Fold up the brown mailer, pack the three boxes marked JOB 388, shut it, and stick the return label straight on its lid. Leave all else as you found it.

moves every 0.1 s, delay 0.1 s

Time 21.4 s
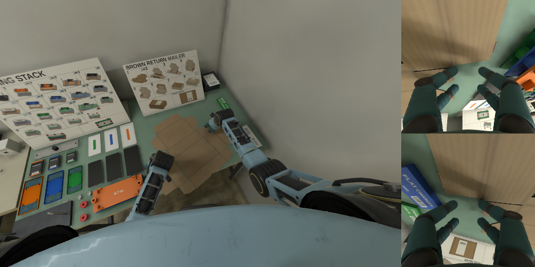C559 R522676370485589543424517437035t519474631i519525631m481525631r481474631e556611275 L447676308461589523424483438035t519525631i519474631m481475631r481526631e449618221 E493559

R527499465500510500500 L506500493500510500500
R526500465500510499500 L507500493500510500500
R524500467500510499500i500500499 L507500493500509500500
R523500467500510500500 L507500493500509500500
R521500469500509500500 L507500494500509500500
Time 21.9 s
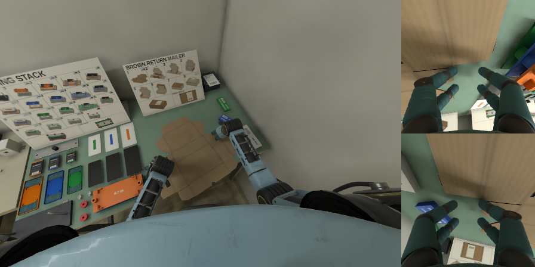C559 R532676357491589544416518448036t519474631i519526632m481525631r481474631e561617260 L450676306465589528416483448035t519525631i519474631m481475631r481526631e446617218 E493559

R519500471500508500500 L506500494500508500500
R517500475500507500500 L506500495500507500500
R514500479500506500500e502501478 L505500496500505500500
R512500483e500501482 L504500497500504500500
R507500488500503500500e499500488 L503500498500503500500
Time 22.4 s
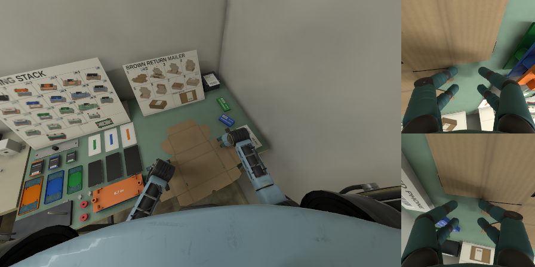C559 R540676345496589545411517458035t519474631i519526631m481525631r481474631e564618247 L452676304468589532411483458035t519525631i519474631m481475631r481526631e444617215 E493559

hold
Ri500500501
hold
Li500499500
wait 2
Le488501505
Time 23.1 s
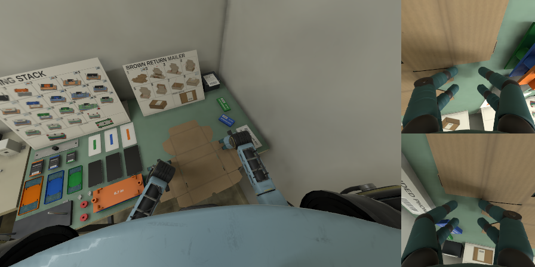C559 R542676343497589545410517460035t519474631i519525631m481525631r481474631e564618245 L453676304469589532410483460035t519525631i519475631m481475631r481526631e443617215 E493559

Le475501511
Li500499500e465501517
R497495496498500499500t500491500i500510499m500510500r500490500 L502493496501500500500e465499514
R489485489494500499500t500489500i500515499m500512500r500488500 L510479489503500499500i500501500e476497502
R478480480489501499500t500490500i500513499 L522468480506500497500
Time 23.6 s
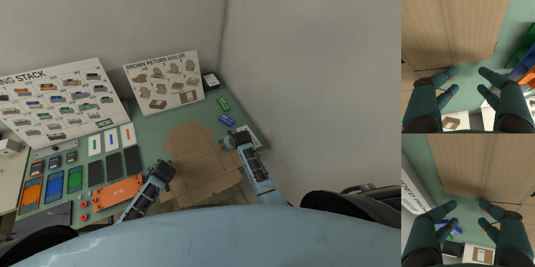C559 R541674342497590543410517460048t519468631i519532631m481531631r481469631e563618245 L454674303468589534410483460035t519525631i519474631m481475631r481526631e433616219 E493559

R467485469484501499500i500506500r500494500 L538470468510501496500i500501500
R458494461480502499500i500501500 L549477459514501495500
R453501457477502499500m500501500 L556485454516501495500
R451505457476502499500 L559491453517501496500
R452509458476501500500i500499500 L561497454516501499500
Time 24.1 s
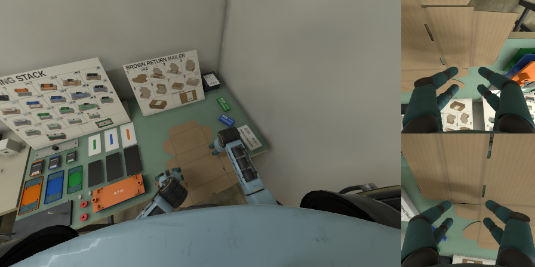C559 R528672330499597523409509459059t519463631i519538631m481537631r481463631e556618246 L470665291473584547409494459034t519525631i519475631m481475631r481526631e433614210 E493559

R459514464479501500500e482497512 L563503454516501502500
R473521474486501500500 L564506454515501504500
R486523485492500500500 L564509455515501505500
R495518493496500500500 L562514458515501505500e540500504
L555523466513501505500e539504517
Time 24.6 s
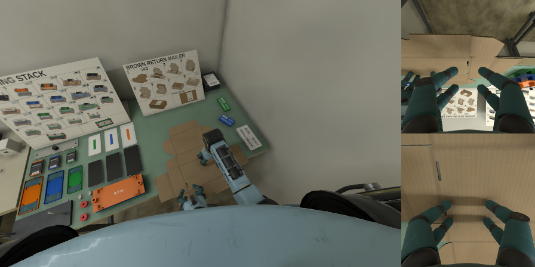C559 R515678318500600501409500459058t519463631i519537631m481537631r481463631e549617249 L494667273470571563409499459034t519525631i519475631m481475631r481526631e444612201 E493559

L540537480511501503500e535506525
Rr500501500 L522541497507500502500e528507527
L504529515e514506522
Ri500501501m500502500 L494508524500500500500
L490485525497501499500
